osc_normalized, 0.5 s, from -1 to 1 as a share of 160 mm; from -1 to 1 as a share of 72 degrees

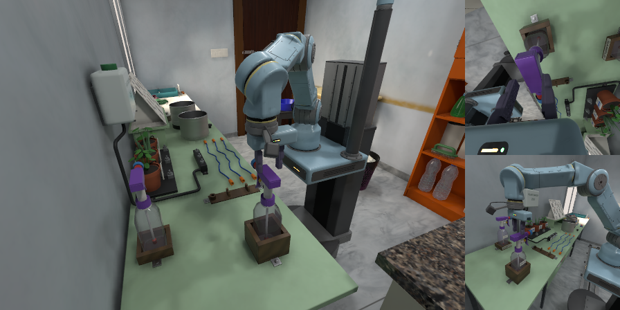R 515 445 266, -2 1 -100, 100 -4 -2, 39. Camera 715 845 523, -28 -85 -45, -94 33 -4

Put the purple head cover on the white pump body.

[0.002, 0.000, 0.337, 0.000, 0.000, 0.000, -0.99]
